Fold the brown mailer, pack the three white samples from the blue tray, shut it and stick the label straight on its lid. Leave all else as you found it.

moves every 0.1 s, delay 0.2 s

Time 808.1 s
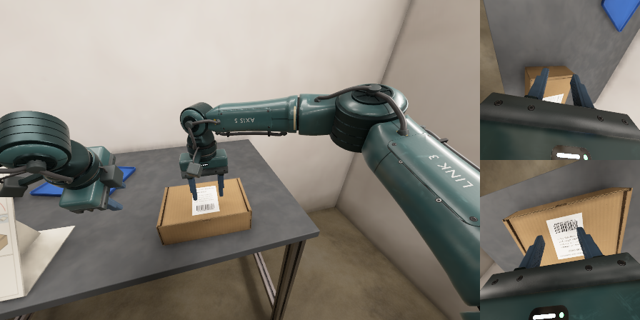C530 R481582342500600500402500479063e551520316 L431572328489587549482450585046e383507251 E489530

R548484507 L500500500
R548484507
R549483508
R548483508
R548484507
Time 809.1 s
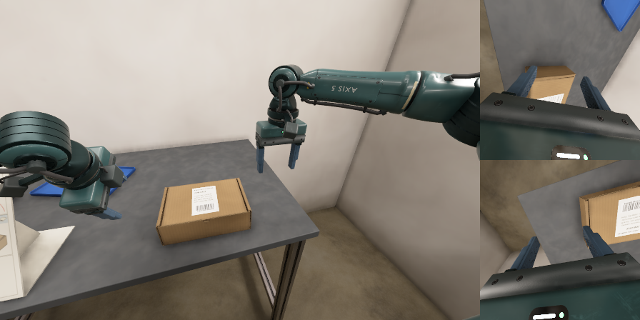C530 R525565349500600501402500479079e588515307 L431572328489587549482450585081e383507251 E489530

L500500500
hold
L500500499
hold
hold
hold
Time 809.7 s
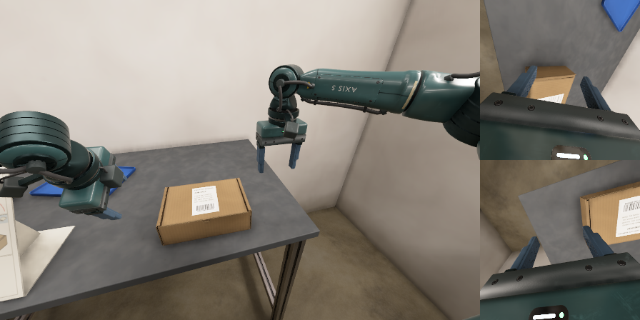C530 R525565350500600500402500479079e588515307 L431572328489587549483450585081e383507251 E489530

hold
hold
hold
hold
hold
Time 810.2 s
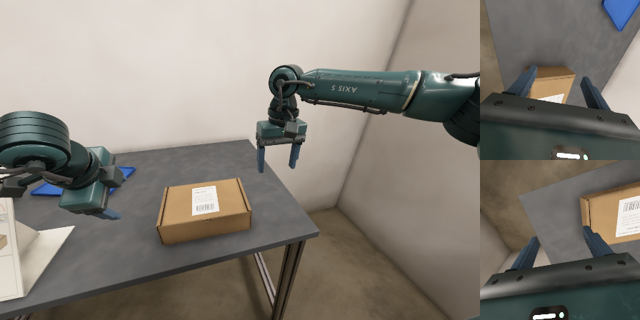C530 R525565350500600500402500479079e588515307 L431572328489587549482450585081e383507251 E489530

hold
hold
hold
hold
hold
